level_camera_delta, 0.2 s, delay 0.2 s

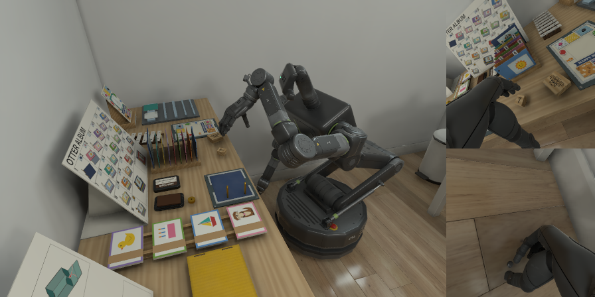R 180 1397 1396, 27 95 -19, -78 32 53, 15, tips 22 14 124, 20 43 118, 6 44 74, -10 40 66, -21 39 60. L 23 523 967, -3 100 4, 93 1 35, 96, tips 15 12 123, 21 -106 124, 4 -106 125, -13 -107 122, -28 -104 102. Base. Camera 1419, -3 54 84, 100 5 0

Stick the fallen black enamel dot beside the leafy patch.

R499513503504500506501t500500500i500500500m500500499l500500500 L500500500 B500500500
